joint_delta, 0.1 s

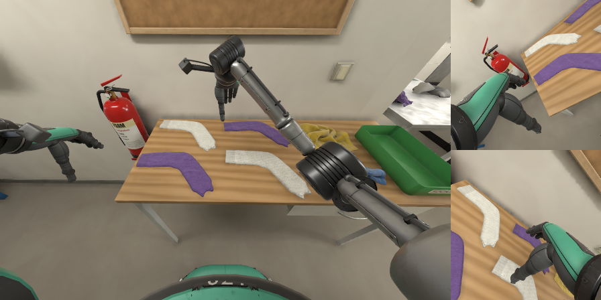R joints 65 3 -42 80 18 -97 41, 596 10 1081, 0 -1 -100, 100 0 0, 96, tips 15 -12 123, 21 106 124, 4 106 125, -13 107 122, -28 104 102. L joints -5 43 34 131 53 -95 8, 381 395 1045, 0 0 -100, -100 0 0, 96, tips 15 12 123, 21 -106 124, 4 -106 125, -13 -107 122, -28 -104 102. Torso joints 316. Base. Head 0 43. Camera 108 2 1372, 69 0 -72, 0 -100 0

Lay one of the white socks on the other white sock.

R499502501502501500499500 L501501498502499499503500 B500515500
